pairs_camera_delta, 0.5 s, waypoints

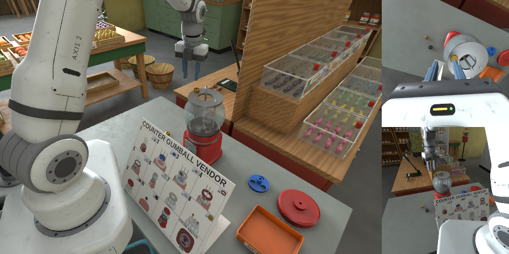R 0 -198 800, -3 77 63, 94 24 -25, 36. Base. Camera 722, 2 -78 -63

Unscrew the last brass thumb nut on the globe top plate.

position x=+23 y=-7 z=-27 rotation rx=-0.3 ry=+0.2 rz=+0.2 | base forward=+0 left=+0 turn_left=+0.0
